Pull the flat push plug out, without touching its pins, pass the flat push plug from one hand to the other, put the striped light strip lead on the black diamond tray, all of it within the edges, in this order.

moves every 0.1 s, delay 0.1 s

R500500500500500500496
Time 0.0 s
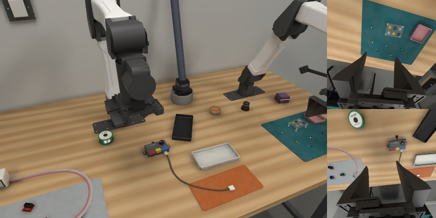C535 R478598381500600502593499537075 L627609404499600501593501538075

R503503500
R507507501500500500485
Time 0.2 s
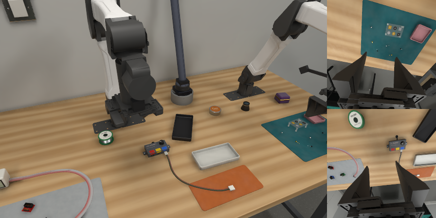C535 R478599381500600502593499537071 L627609404499600501593501538075

R515516501
R526526501500499500484
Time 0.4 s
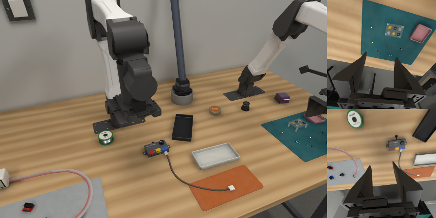C535 R480600381500600501593499537057 L627609404499600501593501538075

R535534501
R540538501499499501488
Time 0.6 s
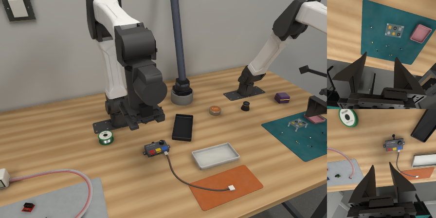C535 R487606381501600501593499538041 L627609404499600501593501538075

R540539502
R538540503
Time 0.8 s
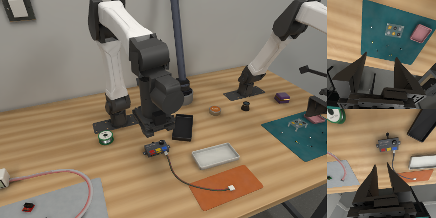C535 R496614381501600500592499538029 L627609404499600501593501538075

R530539503
R521536503500500501500
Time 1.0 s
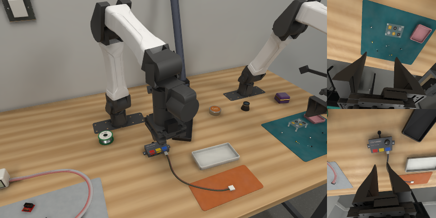C535 R501620381501600500592499538029 L627609404499600501593501538075

R513529502
R507521501500500501497
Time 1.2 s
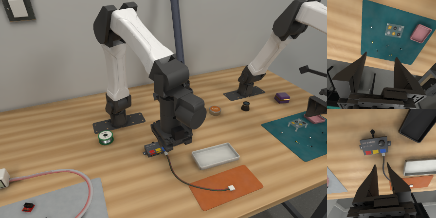C535 R504626382501600500592499538029 L627609404499600501593501538075

R503514500
hold
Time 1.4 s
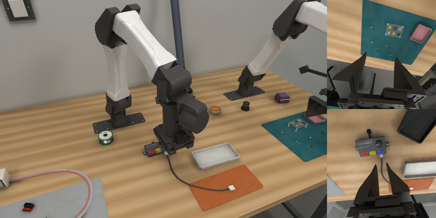C535 R504627382501600500592499538026 L627609404499600501593501538075

R500505501
hold
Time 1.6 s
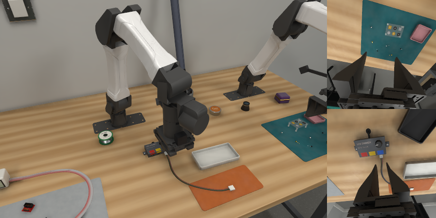C535 R505627382501600500592499538026 L627609404499600501593501538075

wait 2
R499507501500501502500
R499510502500503502497
